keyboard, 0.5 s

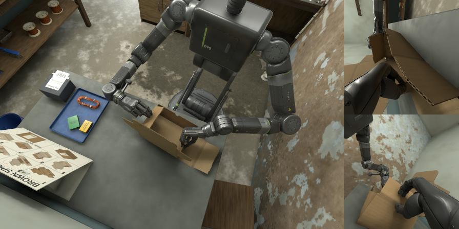R -88 803 358, 69 54 -48, 44 -84 -31, 25, tips 16 29 124, 24 69 125, 6 69 125, -10 41 62, -22 40 56. L 90 859 220, -39 68 -62, 86 2 -52, 0, tips 15 -40 124, 17 -52 125, 6 -45 63, -10 -43 56, -22 -42 51. Base. Camera 900, 4 91 41, 100 -4 0

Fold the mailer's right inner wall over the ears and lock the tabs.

R> d5 f8 s3 i11 j16 x8 thumb 0 2 -1 index 0 -4 0 middle 0 -2 0 ring 0 0 -1
